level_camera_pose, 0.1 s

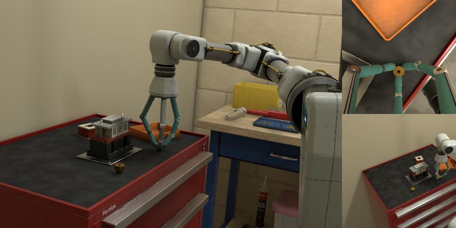R -6 372 1214, 0 100 0, 91 0 -42, 18, tips 0 -15 198, 12 8 198, -15 8 199. Base. Camera 392, 2 22 97, 100 -7 0
R498593554500600500591500458018t500500500i500500500m500500500 B500500500

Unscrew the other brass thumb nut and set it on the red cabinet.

R499593554500600500591500458003t500510497i486492495m518492493
